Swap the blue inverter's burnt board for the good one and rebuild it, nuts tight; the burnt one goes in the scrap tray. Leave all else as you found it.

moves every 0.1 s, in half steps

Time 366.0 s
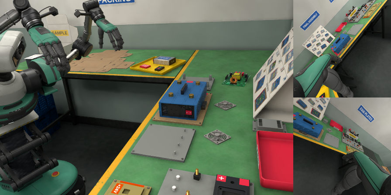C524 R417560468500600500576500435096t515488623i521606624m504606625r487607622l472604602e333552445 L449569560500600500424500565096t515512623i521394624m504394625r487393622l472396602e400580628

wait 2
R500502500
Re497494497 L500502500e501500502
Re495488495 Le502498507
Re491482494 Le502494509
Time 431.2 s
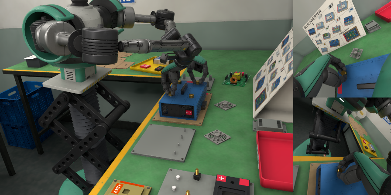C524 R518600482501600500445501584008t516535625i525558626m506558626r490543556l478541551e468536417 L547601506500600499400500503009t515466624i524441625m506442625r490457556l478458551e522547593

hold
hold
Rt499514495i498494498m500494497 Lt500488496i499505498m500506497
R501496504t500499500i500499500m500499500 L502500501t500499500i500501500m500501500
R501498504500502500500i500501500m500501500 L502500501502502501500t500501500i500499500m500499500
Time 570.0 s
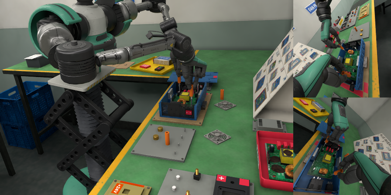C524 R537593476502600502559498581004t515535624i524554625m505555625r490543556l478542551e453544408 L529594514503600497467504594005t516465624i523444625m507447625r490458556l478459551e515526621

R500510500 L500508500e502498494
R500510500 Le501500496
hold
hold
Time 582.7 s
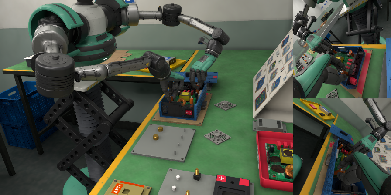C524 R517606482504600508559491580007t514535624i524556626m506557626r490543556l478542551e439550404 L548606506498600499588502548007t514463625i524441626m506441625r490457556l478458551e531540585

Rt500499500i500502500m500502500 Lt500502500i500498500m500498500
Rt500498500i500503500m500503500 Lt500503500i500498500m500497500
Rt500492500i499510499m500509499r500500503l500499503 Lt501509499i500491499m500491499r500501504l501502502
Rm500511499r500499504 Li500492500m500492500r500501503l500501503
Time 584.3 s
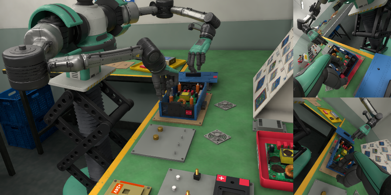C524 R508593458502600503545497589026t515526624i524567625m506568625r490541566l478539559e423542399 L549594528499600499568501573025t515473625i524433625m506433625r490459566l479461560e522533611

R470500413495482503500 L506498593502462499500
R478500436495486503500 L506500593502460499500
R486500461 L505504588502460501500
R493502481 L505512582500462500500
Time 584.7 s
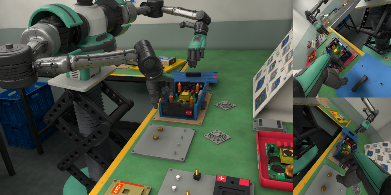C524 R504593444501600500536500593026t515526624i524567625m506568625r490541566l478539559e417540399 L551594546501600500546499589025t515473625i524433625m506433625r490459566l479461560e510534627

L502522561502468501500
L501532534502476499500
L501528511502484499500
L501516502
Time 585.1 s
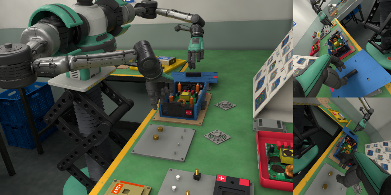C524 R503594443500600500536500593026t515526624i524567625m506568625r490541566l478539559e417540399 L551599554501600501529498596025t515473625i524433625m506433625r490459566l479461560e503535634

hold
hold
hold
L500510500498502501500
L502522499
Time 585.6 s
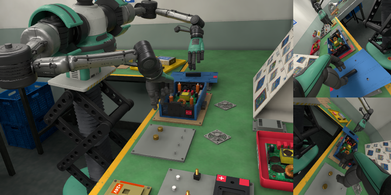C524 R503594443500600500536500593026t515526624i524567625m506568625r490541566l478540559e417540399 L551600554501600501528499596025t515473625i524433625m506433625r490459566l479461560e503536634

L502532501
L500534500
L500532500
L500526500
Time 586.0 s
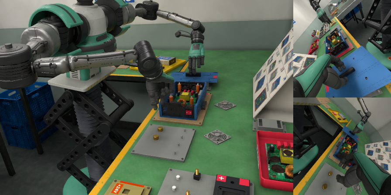C524 R503594443500600500536500593026t515526624i524567625m506568625r490541566l478540559e417540399 L551607554500600500529500596025t515473625i524433625m506433625r490459566l479461560e504537633

L499514502500500500500
hold
L500500500
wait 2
Lt500494500i500505500m500505500
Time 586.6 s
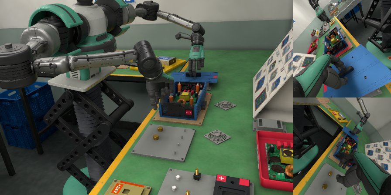C524 R503594443500600500536500593026t515526624i524567625m506568625r490541566l478540559e417540399 L552609554500600500529500596025t515473625i524433625m506433625r490459566l479461560e504537632

hold
Lt500494500i500505500m500505500
Lt500494500i500505500m500505500
Lt500494500i500505500m500505500
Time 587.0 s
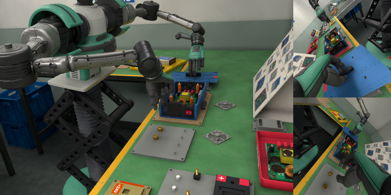C524 R503594443500600500536500593026t515526624i524567625m506568625r490541566l478539559e417540399 L552609554500600500529500596012t515466625i524439626m506439625r490459566l479461560e504537632

Lt500494500i500506500m500505500
Lt500497499i499501500m500501500
Lt501488496i498505498m500504498r500500499l500499499
Lt502478491i498509496m500509495r500500497l501500497
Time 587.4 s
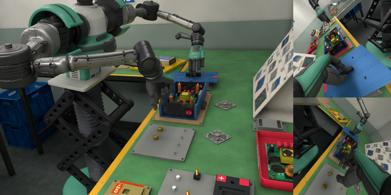C524 R503594443500600500536500593026t515526624i524567625m506568625r490541566l478539559e417540399 L552609554500600500529500596007t515464625i523441626m506441626r490459565l478461559e504537632

Lt503473488i498513494m499512493l501500497
Lm499512494r500500497l501499497
Li497513495m499513494r500500497l501500497
Lr500500497l500500498
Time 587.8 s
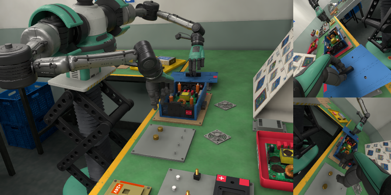C524 R503594443500600500536500593026t515526624i524567625m506568625r490541566l478539559e417540399 L552609554500600500529500596006t515462624i523442625m506442625r490460561l479461555e504537632

Lr500500497l500500498
hold
Lr500499498l501501500
hold
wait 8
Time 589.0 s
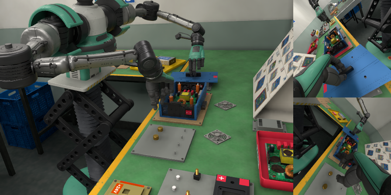C524 R503594443500600500536500593026t515526624i524567625m506568625r490541566l478540559e417540399 L552609554500600500529500596006t515462624i523441625m506442625r491459559l479461554e504537632

L500482500
L500464500
L501434498
L497414495500498500500e489480509
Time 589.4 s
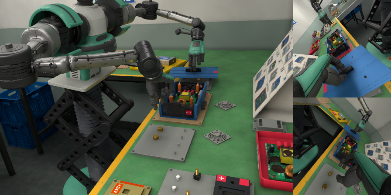C524 R504594443500600500536500593026t515526624i524567625m506568625r490541566l478540559e417540399 L552600554500600500529500596006t515462624i523441625m506442625r491459559l479461554e503536633

L493416481500488500500e489478509
L487438465500476500500
L482468452500468500500
L482484443500464500500
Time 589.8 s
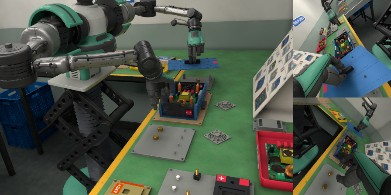C524 R503594443500600500536500593026t515526624i524567625m506568625r490541566l478540559e417540399 L549590547500600501512499599006t515462624i523441625m506442625r491459558l479461554e502533634

L481496441500462500500
L481498441498460499500
L480498443498460499500
L478498442498462499500
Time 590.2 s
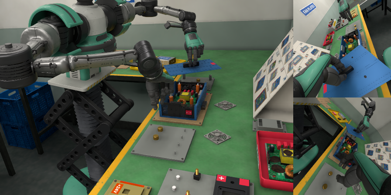C524 R503594443500600500536500593026t515526624i524567625m506568625r490541566l478540559e417540399 L545590535500600501485499599006t515462624i523441625m506442625r491459558l479461554e503533633

L478498442500462500500
L479498440500460500500
L481498441498460499500
L480498443498460499500e535486464
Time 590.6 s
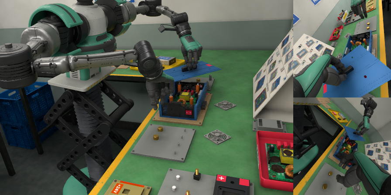C524 R503594443500600500536500593026t515526624i524567625m506568625r490541566l478540559e417540399 L541590524500600501460499591006t515462624i523441625m506442625r491459558l479461554e509532628

L480498443500460500500e541486455
L480496443500462500500e544486444
L480500443500462500500e545494440
L481496441499460498500e546492432
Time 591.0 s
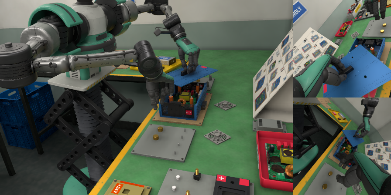C524 R504594443500600500536500593026t515526624i524567625m506568625r490541566l478539559e417540399 L537590512499600501437499578006t515462624i523441625m506442625r491459558l479461554e518530618

L479498440498460499500e545494425
L481496441498460499500e542494414
L480496443498460499500e537494411
L480498443501462498500e533496403
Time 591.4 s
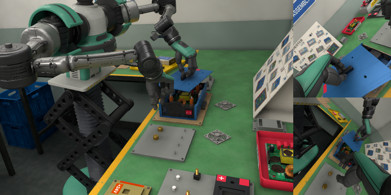C524 R504594443500600500536500593026t515526624i524567625m506568625r490541566l478540559e417540399 L533590501500600500418500557006t515462624i523441625m506442625r491459558l479461554e526529601

L480502443500462500500e527500402
L481510447500464500500e520506404
L485520463498474499500e512510435
L493526481
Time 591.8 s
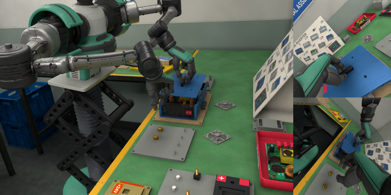C524 R504594443500600500536500593026t515526624i524567625m506568625r490541566l478539559e417540399 L530593491500600500408500539006t515462624i523441625m506442625r491459558l479461554e531530584

R499498502 L497520495500496500500
hold
hold
hold
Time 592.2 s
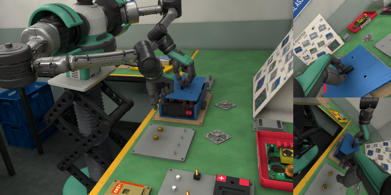C524 R503594443500600500536500593026t515526624i524567625m506568625r490541566l478540559e417540399 L530595491500600500408499538006t515462624i523441625m506442625r491459558l479461554e531531582

L501506502498502499500
L501514502496504499500
L501518504496504499500
L499512502
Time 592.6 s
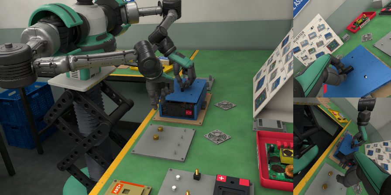C524 R504594443500600500536500593026t515526624i524567625m506568625r490541566l478539559e417540399 L531598491500600498408501540006t515462624i523441625m506442625r491459558l479461554e531532583

L500510500
L498508499
L498508499
L499506502
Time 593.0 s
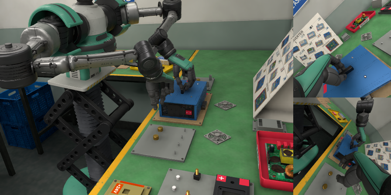C524 R503594443500600500536500593026t515526624i524567625m506568625r490541566l478540559e417540399 L530600491500600498408501540006t515462624i523441625m506442625r491459558l479461554e531534583

L500504500
hold
hold
hold
R500514500t500497500i500503500m500502500 L499500502t501487495i499507497m500507497
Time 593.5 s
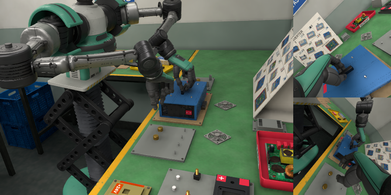C524 R503594443500600500536500593026t515526624i524567625m506568625r490541566l478539559e417540399 L530601491500600498408501540006t515462624i523441625m506442625r491459558l479461554e531534583

R500532500 L499498502t501500500i500501500m500501500
R500556500m500502500 L499484502t500501500i500499500m500499500
R500570500 L502470507500502500500t500501500i500498500m500498500
R500566500 L514462531500512500500t500501500i500498500m500498500e492476552
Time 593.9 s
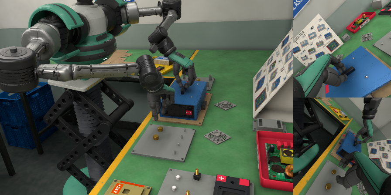C524 R504605443500600500536500593031t515524624i524570625m506570625r490541566l478540559e418543399 L531597492500600498409501541010t515465625i523439625m506440626r491459558l479461554e531533584

R500548500 L525468561500524500500t500502500i500497500m500497500e481476592
R499524502 L535480584500532500500t500509500i500492500m500492500r500500502l500500502e466484624
L538492595502536501500t500511500i500491500m500491500r500501504l500500503e452496630
L540498598502538501500i501494500r500501504e439504626
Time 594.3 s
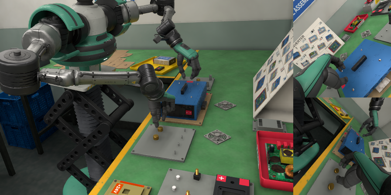C524 R504610443500600500536500593031t515524624i524570625m506570625r490541566l478540559e419544400 L538594509500600499420501560028t515474625i523431626m506431626r491460561l479462556e525530606

L538500595502538501500r499500504l500500502e431508616
L540500596502538501500l500500502e425508606
L542500596502540501500r500500502e426508590
L542498598500540500500r500500502e426510575
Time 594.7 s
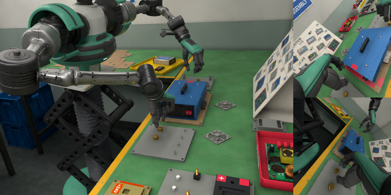C524 R504610443500600500536500593031t515524624i524570625m506570625r490541566l478540559e419544400 L546594528500600499439501579031t515476625i524430626m506430626r490460565l479462559e510531627

L540498596500540500500l500499501
L540498596502538499500
L540502596502538499500
L537510591502540501500
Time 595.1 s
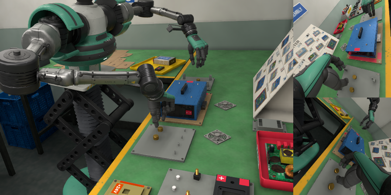C524 R504610443500600500536500593031t515524624i524570625m506570625r490541566l478540559e419544400 L554594547501600499462501592031t515477625i524430626m506430626r490460566l478461559e498534637

L534524582502538501500
L521554553502532501500
L510574524502524499500
L503572505502518501500
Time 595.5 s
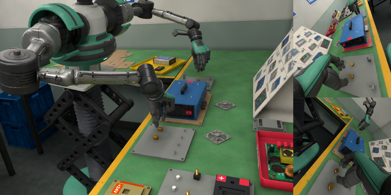C524 R504610443500600500536500593031t515524624i524570625m506570625r490541566l478540559e419544400 L558605556500600500481500598031t515477625i524430626m506430626r490460566l478461559e497535637

L500550500502510501500
L500524500501504498500
L498508499501502498500
hold
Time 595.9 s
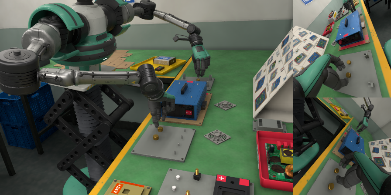C524 R504610443500600500536500593031t515524624i524570625m506570625r490541566l478540559e419544400 L558610556501600500485500599031t515477625i524430626m506430626r490460566l479461559e500536636

L500500500
hold
R501504504 L500504500
R502510509 L500512500
R501518511 L499520502
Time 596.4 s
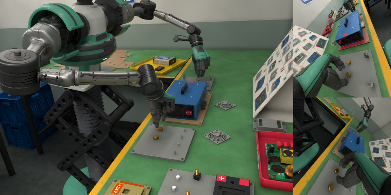C524 R504611444500600500536500593031t515524624i524570625m506570625r490541566l478540559e419545400 L558611556500600500485500599031t515477625i524430626m506430626r490460566l479461559e500536636

R502526507 L500526500
R501528504 L500528500
R499528502 L500526500
R500520500 L500518500
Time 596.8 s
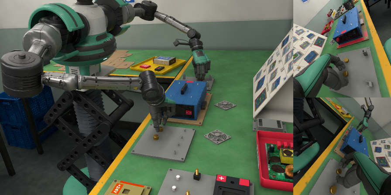C524 R504616445500600500536500593031t515524624i524570625m506570625r490541566l478540559e420546400 L558616556500600500484500599031t515477625i524430626m506430626r490460566l479461559e501537635

L500508500
L500502500
hold
hold
Rt500503500i500497500m500498500 Lt500496500i500504500m500504500
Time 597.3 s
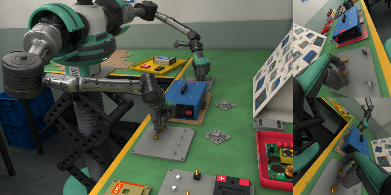C524 R504617445500600500536500593031t515524624i524570625m506570625r490541566l478540559e421547400 L558618556500600500484500599031t515476625i524430626m506430626r490460566l479461559e502537634

Rt500505500i500495500m500495500 Lt500494500i500506500m500506500
Rt500505500i500494500 Lt500494500i500506500m500506500
Rt500505500i499494500m500495500 Lt500495500i500506500m500506500
Rt500504500i499494500m500495500 Lt500495500i500506500m500506500
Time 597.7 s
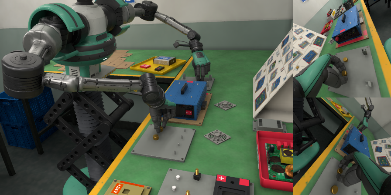C524 R504617445500600500536500593018t515530624i524563626m506564625r490541566l478539559e421547400 L558617556500600500484500599016t515469625i524438626m506438626r490460566l479461559e502537634

Rt500504500i500494500m500495500 Lt500495500i500506500m500506500
Rt500504500i500494500m500495500 Lt500495500i500506500m500506500
Rt500499500i500494500m500495500 Lt500494498i499503499m500503498
Rt500502499i500498499m500500499 Lt501484494i498507497m499506496r500500498l500500498
